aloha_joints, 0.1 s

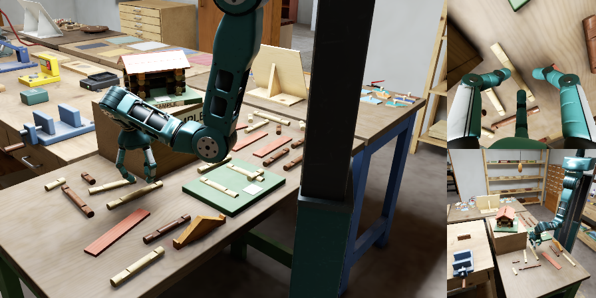R joints 4 4 107 -40 -108 -110, 377 -84 75, -10 5 -99, 1 100 5, 43, tips 0 -29 153, 26 15 152, -26 15 153. Torso joints 811. Base. Camera -94 833 648, 22 -87 -44, -97 -25 1
[0.078, 0.075, 1.861, -0.693, -1.888, -1.919, 0.29, 0.000, -0.029, 0.153, 0.026, 0.015, 0.152, -0.026, 0.015, 0.153, 0.811, 0.000, 0.000, 0.000]

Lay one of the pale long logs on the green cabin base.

[0.078, 0.067, 1.875, -0.694, -1.889, -1.921, 0.29, 0.000, -0.030, 0.153, 0.026, 0.015, 0.152, -0.026, 0.015, 0.153, 0.811, 0.026, 0.000, 0.000]
